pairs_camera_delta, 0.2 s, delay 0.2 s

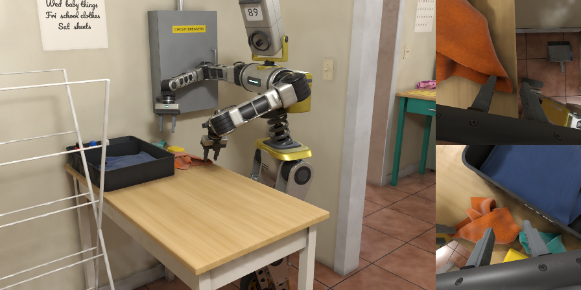R -238 -72 1936, -3 100 -6, -99 -2 13, 46. L -35 61 1941, -17 80 58, 92 -8 38, 40. Base. Camera 631, -1 -96 -28

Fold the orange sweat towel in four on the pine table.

L: position x=-1 y=+7 z=+2 rotation rx=+0.0 ry=-0.6 rz=-0.1
